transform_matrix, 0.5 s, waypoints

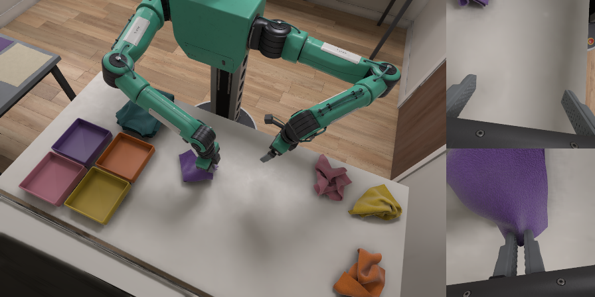R 533 203 73, -1 16 -99, -100 0 1, 10. L 421 395 207, -4 -31 -95, -99 17 -1, 110. Base. Camera 960 403 1049, -47 -17 -86, -41 91 4
right matrix: -0.002 -1.000 -0.006 0.533 -0.988 0.001 0.155 0.203 -0.155 0.006 -0.988 0.073; gripper: 0.010
left matrix: -0.160 -0.986 -0.043 0.421 -0.937 0.166 -0.307 0.395 0.310 -0.008 -0.951 0.207; gripper: 0.110
base: 0.000 0.000 0.000

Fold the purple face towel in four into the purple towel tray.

right matrix: -0.001 -1.000 0.001 0.533 -0.998 0.001 0.061 0.234 -0.061 -0.001 -0.998 0.044; gripper: 0.008
left matrix: -0.160 -0.986 -0.043 0.421 -0.937 0.166 -0.307 0.396 0.310 -0.009 -0.951 0.207
